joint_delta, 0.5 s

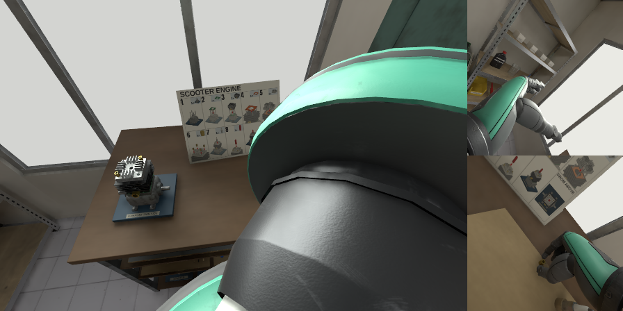R joints -48 29 52 80 81 -41 -43, 108 -677 26, 1 -1 -100, 91 -42 1, 8, tips 15 30 124, 15 63 126, 6 43 74, -10 40 66, -21 39 60. L joints -1 24 51 130 78 -65 55, 402 387 520, 63 -77 -9, -78 -61 -14, 96, tips 15 12 123, 21 -106 124, 4 -106 125, -13 -107 122, -28 -104 102. Torso joints 445. Base. Head -54 48. Camera 47 -64 643, 39 -55 -74, -81 -58 0

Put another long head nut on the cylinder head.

R498500502503499499502492t500507500i501491500m500500500r500500500l501500500 B500500500
